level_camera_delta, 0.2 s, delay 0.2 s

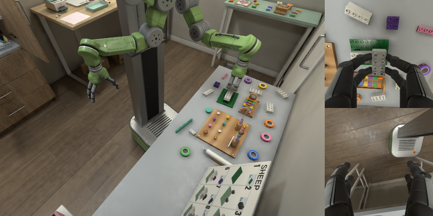R -311 684 694, 0 100 0, 74 0 67, 126, tips 18 -74 147, 18 74 147, -18 74 147, -18 -74 147. L 399 710 766, 0 100 0, 52 0 86, 25, tips 18 20 145, 18 -20 146, -18 -21 145, -18 20 146. Base. Camera 786, 0 76 65, 100 0 0

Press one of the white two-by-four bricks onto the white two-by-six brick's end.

R500500500 L500504499499497500485t500469484i500544473m500544473r500456473
